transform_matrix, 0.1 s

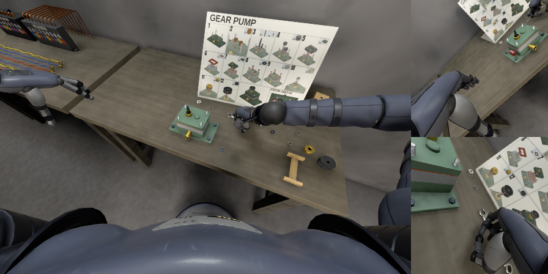R 498 -140 883, 0 0 -100, 93 37 0, 6, tips 18 31 107, 19 61 108, 6 44 65, -10 41 58, -22 41 53. L 401 399 1093, 0 0 -100, -87 50 0, 96, tips 15 12 123, 21 -106 124, 4 -106 125, -13 -107 122, -28 -104 102. Base. Head 1 58. Camera 119 1 1405, 52 1 -85, 2 -100 0
right matrix: -0.372 0.928 -0.001 0.498 0.928 0.372 0.002 -0.140 0.002 -0.001 -1.000 0.883; gripper: 0.006; thumb: 0.018 0.031 0.107; index: 0.019 0.061 0.108; middle: 0.006 0.044 0.065; ring: -0.010 0.041 0.058; little: -0.022 0.041 0.053
left matrix: -0.497 -0.868 0.001 0.401 -0.868 0.497 -0.002 0.399 0.002 -0.002 -1.000 1.093; gripper: 0.096; thumb: 0.015 0.012 0.123; index: 0.021 -0.106 0.124; middle: 0.004 -0.106 0.125; ring: -0.013 -0.107 0.122; little: -0.028 -0.104 0.102
base: 0.000 0.000 0.000
head: 0.023 1.019

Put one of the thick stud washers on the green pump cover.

right matrix: -0.458 0.889 -0.007 0.493 0.889 0.458 0.010 -0.114 0.012 -0.002 -1.000 0.909; gripper: 0.000; thumb: 0.018 0.034 0.105; index: 0.019 0.057 0.106; little: -0.021 0.041 0.053
left matrix: -0.497 -0.868 0.002 0.400 -0.868 0.497 -0.003 0.399 0.002 -0.003 -1.000 1.093
